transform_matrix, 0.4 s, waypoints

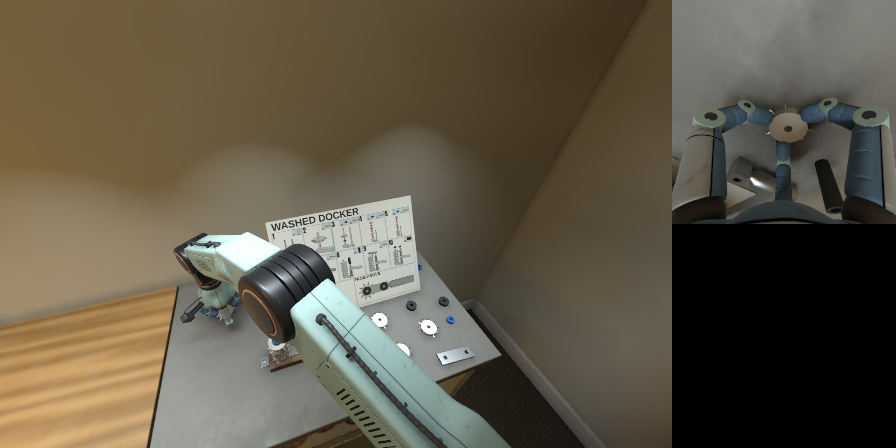R 545 360 860, 0 0 -100, 96 29 0, 37, tips 0 -22 133, 25 13 133, -25 14 133. Base. Camera 54 184 1534, 74 -24 -63, -30 -95 0
matrix: -0.291 0.957 -0.004 0.545 0.957 0.291 0.000 0.360 0.001 -0.004 -1.000 0.860; gripper: 0.037; thumb: 0.000 -0.022 0.133; index: 0.025 0.013 0.133; middle: -0.025 0.014 0.133
base: 0.000 0.000 0.000

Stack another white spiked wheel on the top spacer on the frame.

matrix: -0.285 0.958 -0.010 0.544 0.958 0.285 0.002 0.360 0.004 -0.009 -1.000 0.870; gripper: 0.020; thumb: 0.000 -0.017 0.129; index: 0.011 0.006 0.126; middle: -0.011 0.006 0.126
